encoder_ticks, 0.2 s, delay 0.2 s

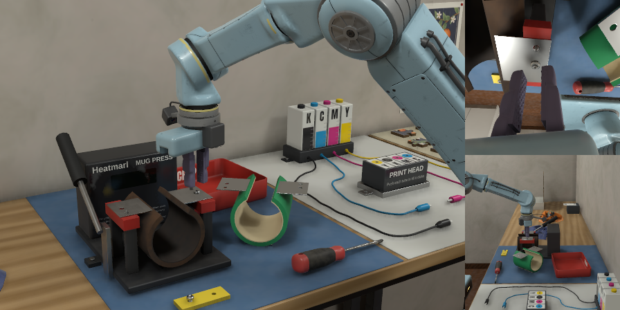R joints -71 38 -53 92 10 79 149, 477 319 140, 0 0 -100, 32 -95 0, 18. Torso joints 416. Camera -409 760 497, 83 -47 -31, -49 -87 0
1239,2481,1441,3097,2164,2945,3744,18,416

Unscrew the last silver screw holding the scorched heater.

1240,2487,1447,3113,2183,2919,3740,18,416
